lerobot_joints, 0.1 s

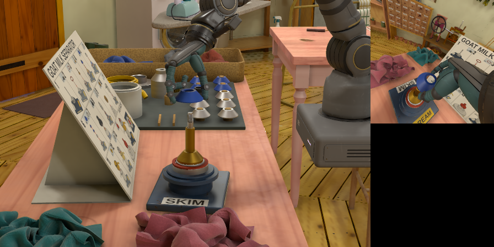R joints -19 22 20 90 9 28 15, 472 369 1021, -16 38 -91, 93 38 -1, 37, tips 13 4 105, 13 72 105, 5 37 61. Torso joints 510. Base. Camera 466 1541 1343, 1 -95 -31, -100 -1 0
{"j1.pos": -19.3, "j2.pos": 21.7, "j3.pos": 19.7, "j4.pos": 89.8, "j5.pos": 8.6, "j6.pos": 28.2, "j7.pos": 15.1, "grip.pos": 46, "thumb_x.pos": 12.9, "thumb_y.pos": 4.2, "thumb_z.pos": 104.6, "index_x.pos": 12.8, "index_y.pos": 71.5, "index_z.pos": 105.3, "middle_x.pos": 5.1, "middle_y.pos": 36.6, "middle_z.pos": 61.3, "t1.pos": 510.2, "forward.pos": 0.0, "left.pos": 0.0, "turn_left.pos": 0.0}

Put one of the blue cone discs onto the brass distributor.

{"j1.pos": -21.8, "j2.pos": 24.0, "j3.pos": 19.2, "j4.pos": 88.2, "j5.pos": 7.0, "j6.pos": 27.2, "j7.pos": 16.6, "grip.pos": 44, "thumb_x.pos": 12.8, "thumb_y.pos": 5.4, "thumb_z.pos": 104.6, "index_x.pos": 12.8, "index_y.pos": 70.4, "index_z.pos": 105.3, "middle_x.pos": 5.1, "middle_y.pos": 36.6, "middle_z.pos": 61.1, "t1.pos": 510.2, "forward.pos": -0.1, "left.pos": 0.0, "turn_left.pos": 0.0}
